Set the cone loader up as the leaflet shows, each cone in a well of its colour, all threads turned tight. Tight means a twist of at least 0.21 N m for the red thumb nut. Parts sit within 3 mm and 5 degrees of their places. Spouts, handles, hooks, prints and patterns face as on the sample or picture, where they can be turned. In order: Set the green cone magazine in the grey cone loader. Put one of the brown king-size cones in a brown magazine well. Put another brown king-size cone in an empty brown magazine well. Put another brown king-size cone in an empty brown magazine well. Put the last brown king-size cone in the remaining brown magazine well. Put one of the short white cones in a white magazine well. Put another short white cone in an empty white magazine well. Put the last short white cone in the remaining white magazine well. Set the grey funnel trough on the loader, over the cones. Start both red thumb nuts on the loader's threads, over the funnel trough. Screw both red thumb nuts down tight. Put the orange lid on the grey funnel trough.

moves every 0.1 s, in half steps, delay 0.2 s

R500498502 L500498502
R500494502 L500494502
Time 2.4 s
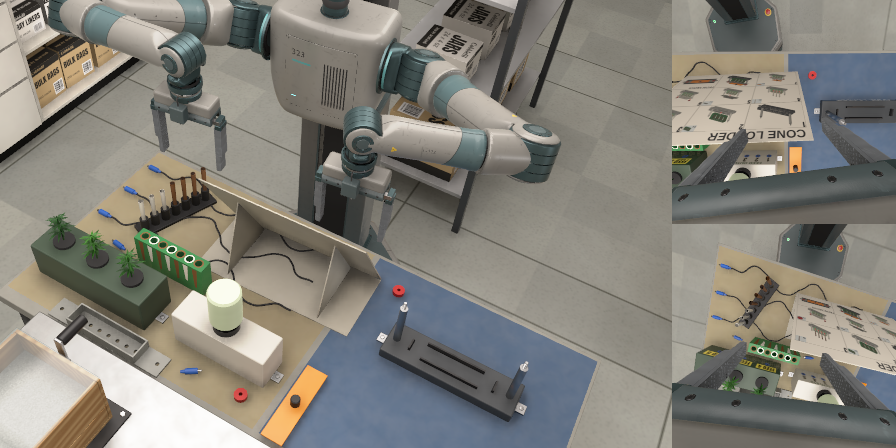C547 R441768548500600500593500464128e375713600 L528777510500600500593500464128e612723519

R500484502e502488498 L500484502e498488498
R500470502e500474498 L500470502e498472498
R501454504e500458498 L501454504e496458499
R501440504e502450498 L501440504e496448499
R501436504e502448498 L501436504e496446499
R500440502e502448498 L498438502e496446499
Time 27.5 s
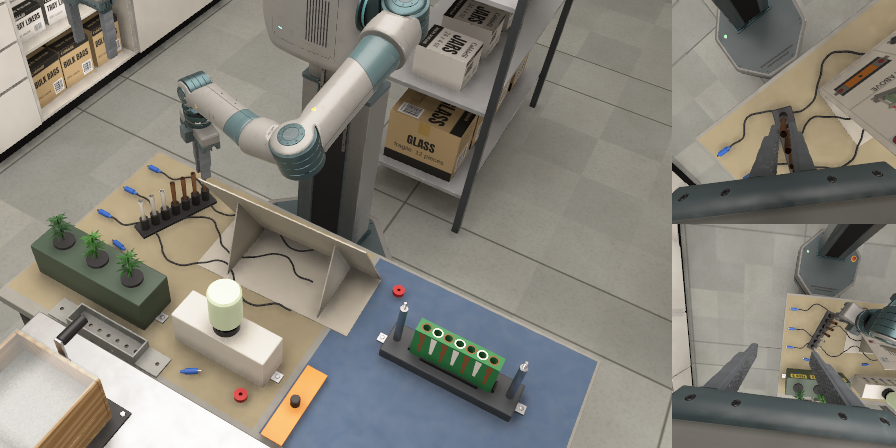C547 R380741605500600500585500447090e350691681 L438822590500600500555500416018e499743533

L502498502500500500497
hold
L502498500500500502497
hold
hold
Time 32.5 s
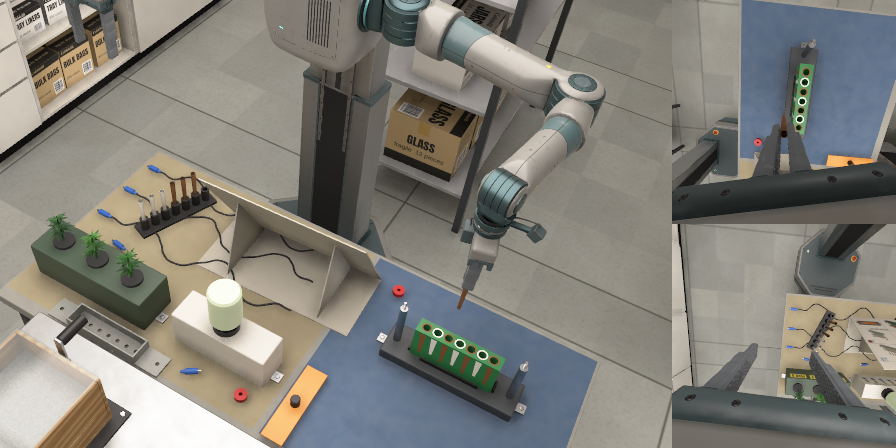C547 R381740604500600500585500447090e350691681 L593783477499600501472501404012e637716549

L572530407496516499500
L557526431496512499500
L539522453498510498500
L519514475
L506506489498502498500
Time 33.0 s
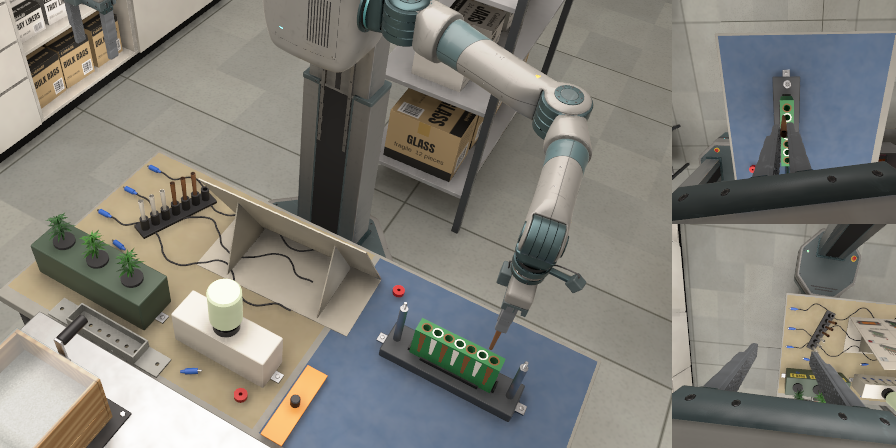C547 R381740604500600500585500447090e350691682 L607790459498600501462500407012e630717541

hold
hold
hold
hold
hold
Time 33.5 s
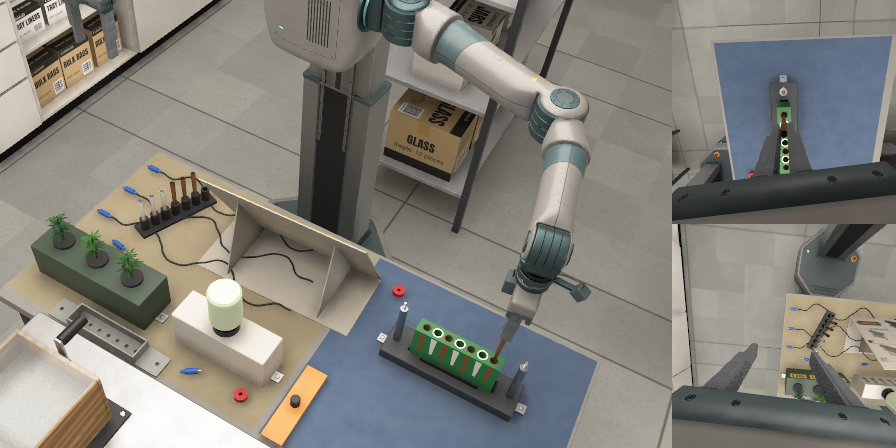C547 R381740604500600500585500447090e350691682 L608791457499600500462500408012e629717540

L497496505
hold
hold
L497496505
hold
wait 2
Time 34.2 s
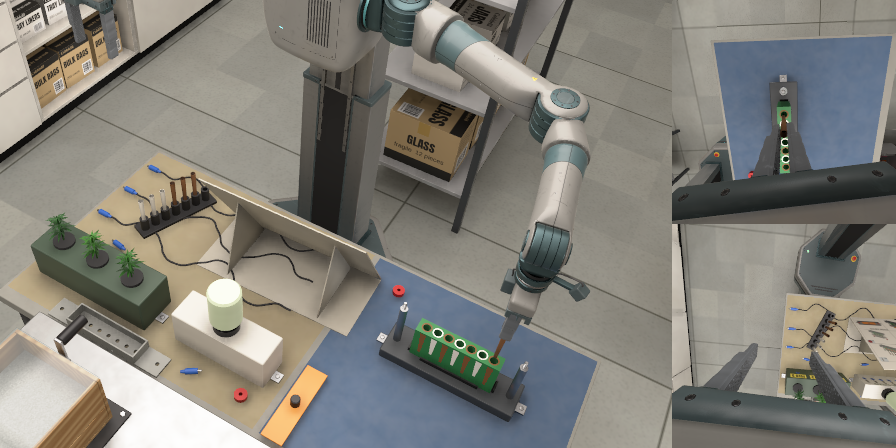C547 R381740604500600500585500447090e350691682 L608791458499600500462500408012e629717541

L500510502
L502526502498502498500
L500558502
L500584502
L500598502
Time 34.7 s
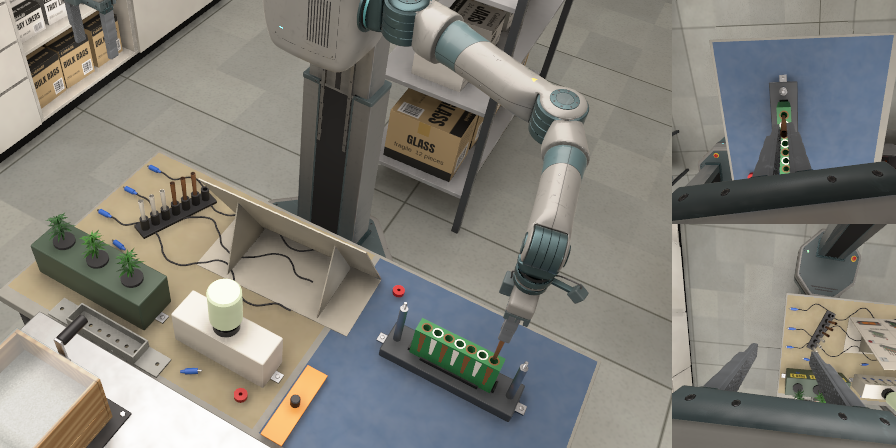C547 R381740604500600500585500447090e350691682 L608795458500600500461499408012e629718540

L500598502
L498578502
L498554502
L498528502
hold
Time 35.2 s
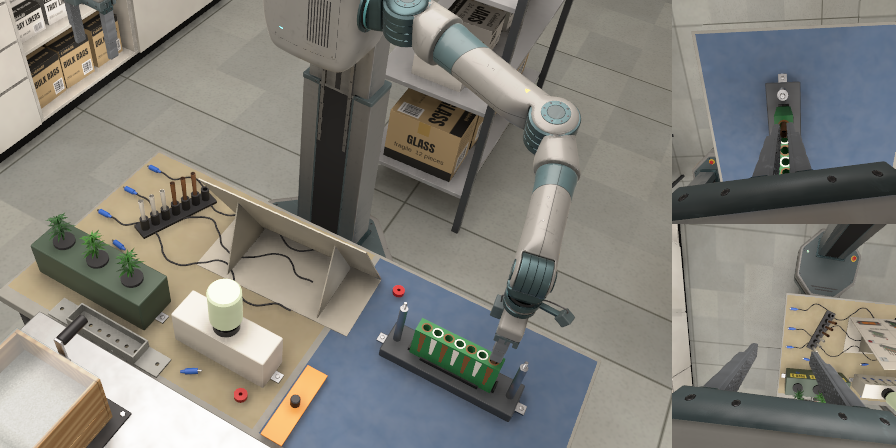C547 R381740604500600500585500447090e350691682 L608813457500600500461500408012e626723539

hold
hold
hold
L501498504500500500509
Le495494495
hold
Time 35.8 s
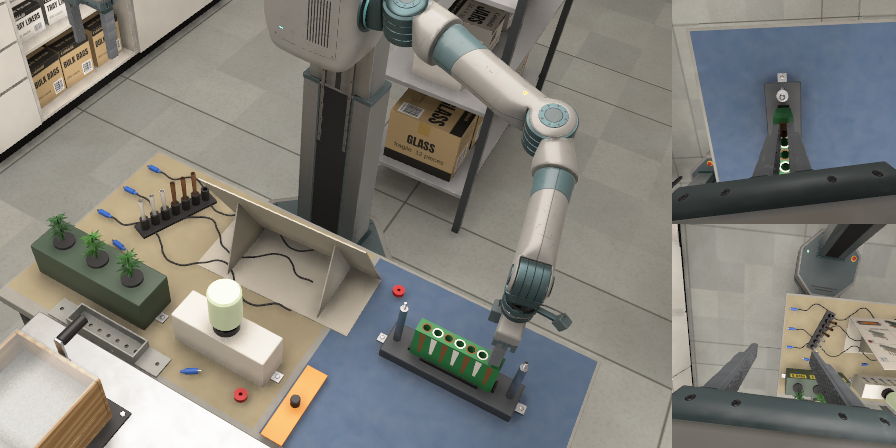C547 R381740604500600500585500447090e350691682 L608815457500600499461499408021e626724538

hold
L498488502
L498476502
L492456510500498500500
L482436522500492500500
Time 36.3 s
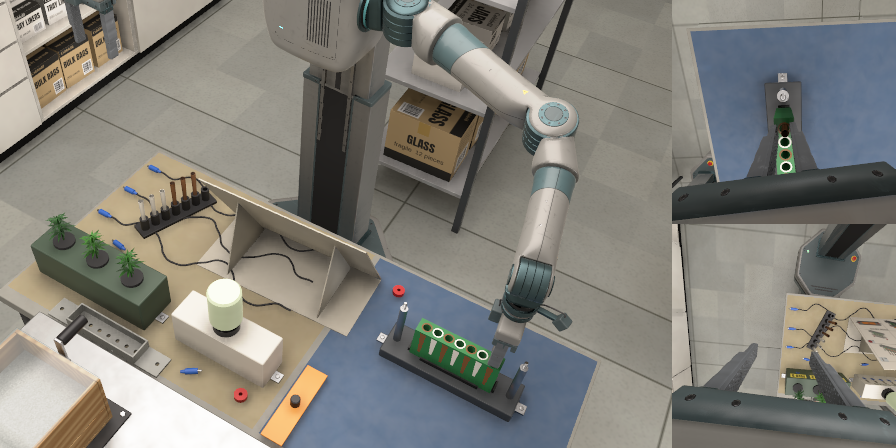C547 R381740604500600500585500447090e350691682 L608814457500600499461499408021e626723538

L465426546500488500500
L442426572500484500500
L426436594500482500500
L414446606500480500500
L410456614500480500500
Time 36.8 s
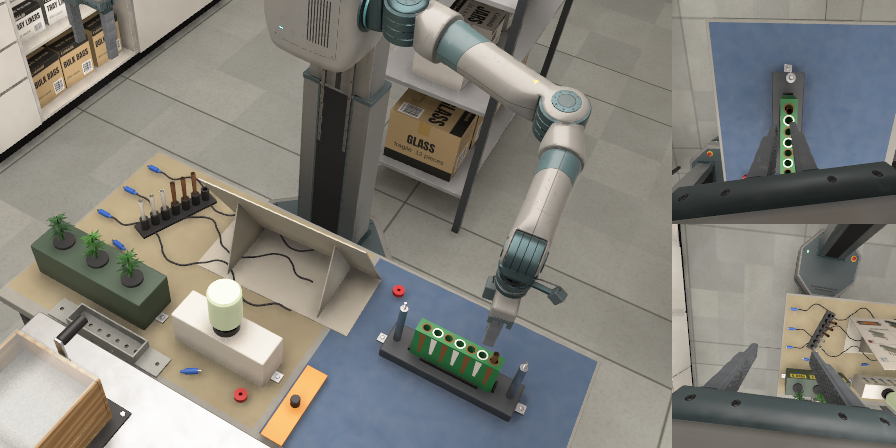C547 R381740604500600500585500447090e350691682 L600801467500600499468499405021e633718545

L406464614502482502500
L404470615502482502500
L402476613502482502500
L397480612502482502500
L393484609502482502500
